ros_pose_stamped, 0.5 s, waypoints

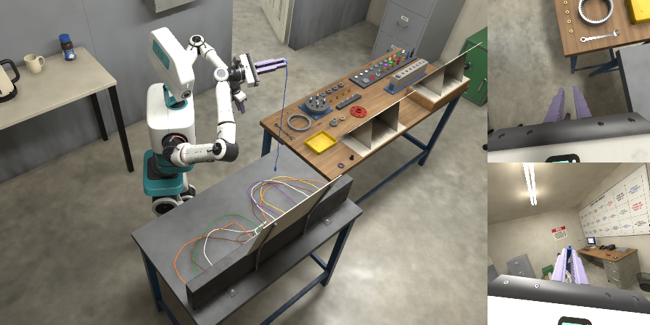R 512 -110 742, 98 15 10, 18 -88 -43, 11. L 423 291 160, 26 14 -95, 47 -88 0, 22. Base. Camera 109 -1515 1716, 13 66 -74, 99 -14 4
right_pose: {position: {x: 0.5116, y: -0.1096, z: 0.7424}, orientation: {x: -0.661, y: 0.102, z: -0.710, w: 0.219}}
right_gripper: {position: 0.0106}
left_pose: {position: {x: 0.4233, y: 0.2909, z: 0.1605}, orientation: {x: -0.958, y: -0.242, z: -0.147, w: 0.035}}
left_gripper: {position: 0.0222}
base: {forward: 0.0000, left: 0.0000, turn_left: 0.000}

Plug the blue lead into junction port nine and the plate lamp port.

right_pose: {position: {x: 0.5238, y: -0.0647, z: 0.7070}, orientation: {x: -0.696, y: 0.078, z: -0.678, w: 0.223}}
right_gripper: {position: 0.0003}
left_pose: {position: {x: 0.4232, y: 0.2906, z: 0.1606}, orientation: {x: -0.958, y: -0.242, z: -0.146, w: 0.034}}
